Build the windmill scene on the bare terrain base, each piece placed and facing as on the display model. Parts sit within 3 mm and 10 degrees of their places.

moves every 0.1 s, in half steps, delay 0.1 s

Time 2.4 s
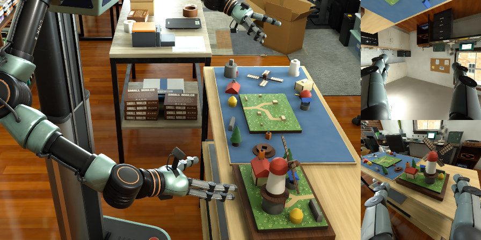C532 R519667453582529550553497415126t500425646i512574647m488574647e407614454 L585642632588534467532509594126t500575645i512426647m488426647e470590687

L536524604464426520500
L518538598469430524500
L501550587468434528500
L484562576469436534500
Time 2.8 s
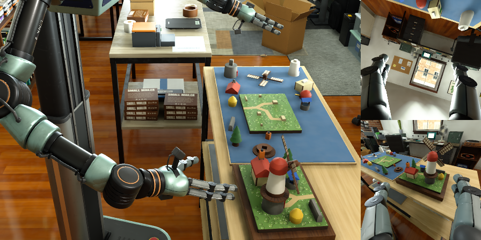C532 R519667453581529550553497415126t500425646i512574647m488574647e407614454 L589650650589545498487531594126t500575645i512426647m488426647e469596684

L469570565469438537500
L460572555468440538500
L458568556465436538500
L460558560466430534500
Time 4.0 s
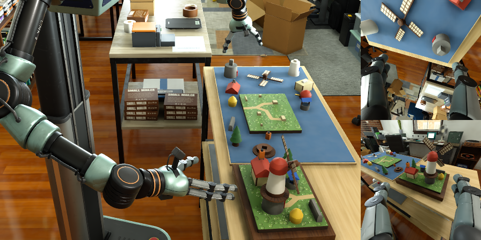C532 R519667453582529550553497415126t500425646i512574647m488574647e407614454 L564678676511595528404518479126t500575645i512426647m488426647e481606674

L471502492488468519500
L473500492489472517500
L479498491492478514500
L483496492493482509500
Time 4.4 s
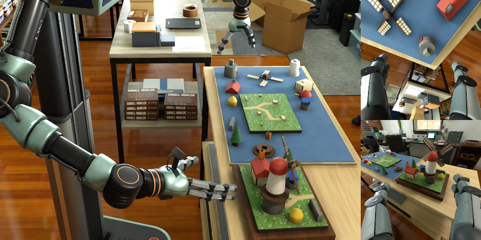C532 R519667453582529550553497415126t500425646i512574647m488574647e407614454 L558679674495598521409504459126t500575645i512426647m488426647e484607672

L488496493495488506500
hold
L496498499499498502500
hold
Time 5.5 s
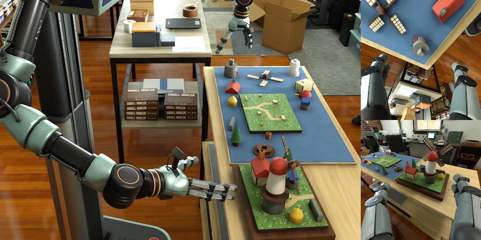C532 R519667453582529550553497415126t500425646i512574647m488574647e407614454 L557678673490598518412500453126t500575645i512426647m488426647e485607672

hold
hold
L499506502t500492500i500509500m500508500
L498516503t500488500i500512500m500512500
L496526502t500489500i500511500m500511500
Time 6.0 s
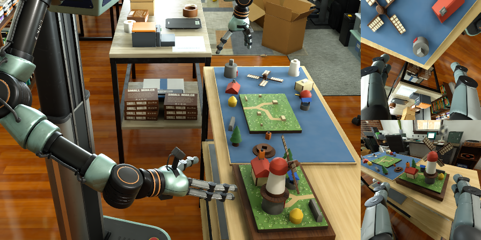C532 R519667453582529550553497415126t500425646i512574647m488574647e407614454 L556680673490598518412500453116t500568646i512434647m488434647e485608671

L496530502t500492500i500511500m500511500
L498536503t500493500i500511500m500511500
L498536503t500494500i500511500m500511500
L496536502t500494500i500511500m500511500
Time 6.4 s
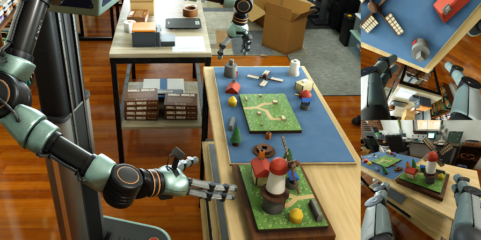C532 R519667453582529550553497415126t500425646i512574647m488574647e407614454 L556688674490598518412500453091t500557646i512449647m488449647e485611667

L496536502t500493500i500511500m500511500
L498536503t500493500i500504500m500504500
L498536503t500492500i500504500m500504500
L496536502t500491500m500503500
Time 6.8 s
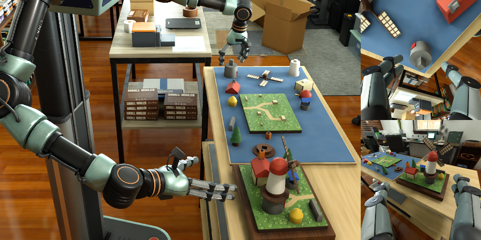C532 R519667453582529550553497415126t500425646i512574647m488574647e407614454 L556695675490598518412500453076t500549646i512456647m488456647e486614663

L496534502t500500499i500503500
L498524503t500492499i500510499m500510499
L498514503t500498500i500501500m500501500
L499504502t500498500i500501500m500501500
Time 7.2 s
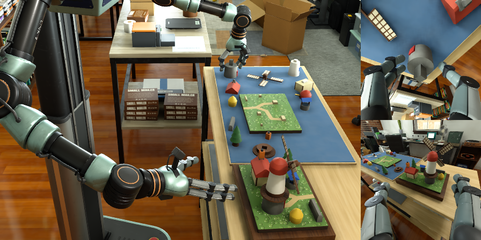C532 R519667453581529550553497415126t500425646i512574647m488574647e407614454 L556701675490598518412500453064t500543646i512462647m488462647e487616660

L497502500t500501500i500496500m500496500
Lt500499500
Lt500499500
Lt500496500i500505500m500505500
Lt500495500i500505500m500505500
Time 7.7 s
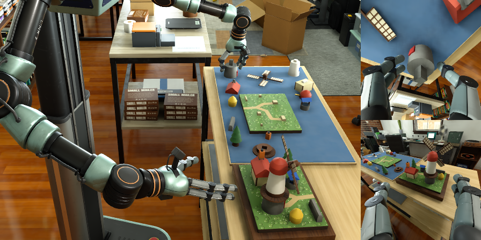C532 R519667453581529550553497415126t500425646i512574647m488574647e407614454 L556701675490598518412500453062t500541646i512461647m488461647e487616660

Lt500495500i500505500m500505500
Lt500495500i500505500m500505500
Lt500495500i500505500m500505500
Lt500495500i500505500m500505500
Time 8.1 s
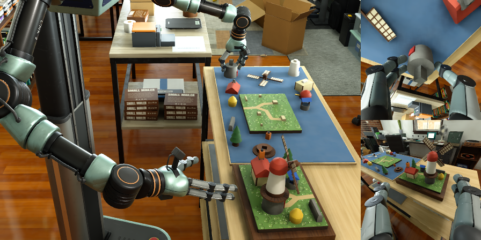C532 R519667453582529550553497415126t500425646i512574647m488574647e407614454 L556701675490598518412500453051t500535646i512467647m488467647e487616660

Lt500495500i500505500m500505500
Lt500500499i500501500m500505500
Lt500497499i500502499m500502499
Lt500491498i500506499m500505499
Lt500485497i500510498m500508498
Li500510498m500509498
L497496500t500486497i500511498m500510498
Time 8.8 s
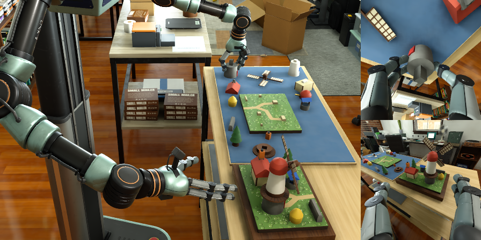C532 R519667453582529550553497415126t500425646i512574647m488574647e407614454 L556701675490598518412500453047t500533645i512468646m488469646e487616660

L499486502
L502472501
L504452498500506500500
L506440492497516500500
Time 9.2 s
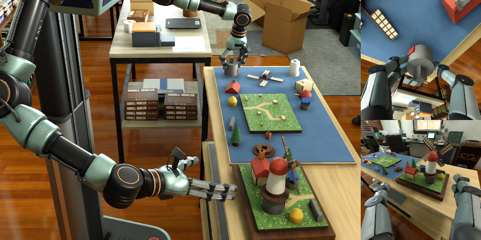C532 R519667453581529550553497415126t500425646i512574647m488574647e407614454 L557695675491598518410500456046t500532645i512468646m488469646e486615663

L511444483494526501500
L511462476492534504500
L514476473492538504500
L515484471492540504500
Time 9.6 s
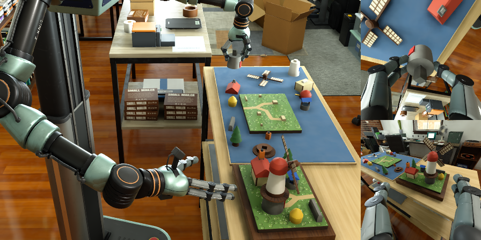C532 R519667453581529550553497415126t500425646i512574647m488574647e407614454 L559688670493599515402496479046t500532645i512468646m488469646e486612666

L512492471493540502500
L514494473492540501500
L514496473492540501500
L514498473494538501500
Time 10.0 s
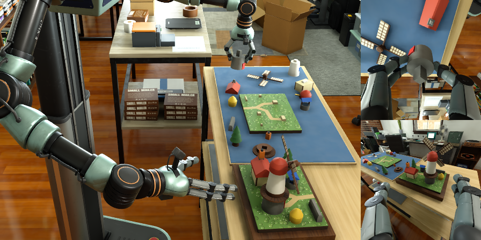C532 R519667453582529550553497415126t500425646i512574647m488574647e407614454 L562687665495599512400495504046t500532645i512468646m488469646e487614663

L515502471494540501500
L515502471493540499500
L515502471493540499500
L514500473496538499500
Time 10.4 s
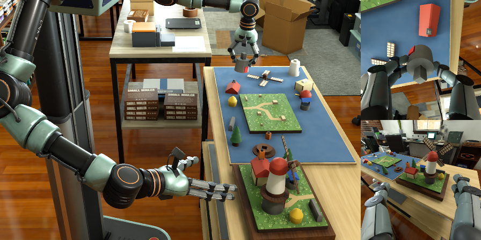C532 R519667453581529550553497415126t500425646i512574647m488574647e407614454 L566688658498600508407495536046t500532645i512468646m488469646e489616660

L515500471496538499500
L516500470496540499500
L515500471496540499500
L516500470494540498500
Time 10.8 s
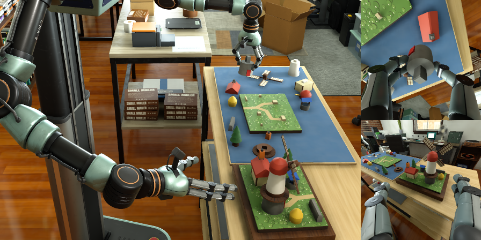C532 R519667453582529550553497415126t500425646i512574647m488574647e407614454 L569688652500600505419497558046t500532645i512468646m488469646e491618656

L515500471495538496500
L513500470497538498500
L515498468497540498500
L516496470497540498500
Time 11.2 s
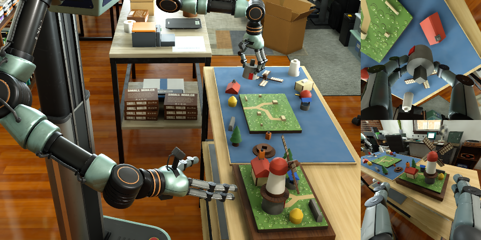C532 R519667453582529550553497415126t500425646i512574647m488574647e407614454 L574689645503600502441501581046t500532645i512468646m488469646e493619652

L515498468498538496500
L516498470498538496500
L516496470497540495500
L515496468497540495500
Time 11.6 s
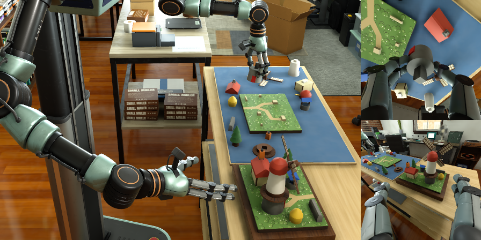C532 R519667453582529550553497415126t500425646i512574647m488574647e407614454 L577689638506600498467504594046t500532645i512468646m488469646e495621647

L515496468498538496500
L516494467498538496500
L516494467499540494500
L513494467499540494500
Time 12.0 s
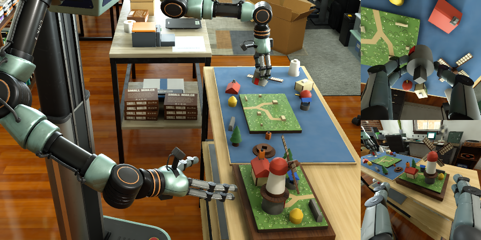C532 R519667453582529550553497415126t500425646i512574647m488574647e407614454 L581688632508600496491505599046t500532645i512468646m488469646e497621643

L515494468499540494500
L515494468499538494500
L516496467498538493500
L516494467498538493500
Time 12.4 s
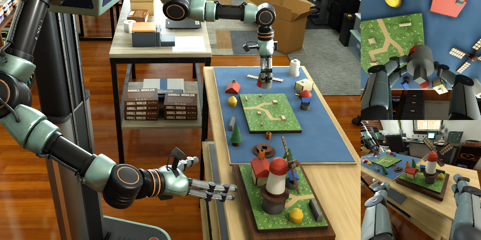C532 R519667453582529550553497415126t500425646i512574647m488574647e407614454 L585687624511599492523506597046t500532645i512468646m488469646e499622639

L513496467501538493500
L513498467501540493500
L516500467501540493500
L517502465501540493500
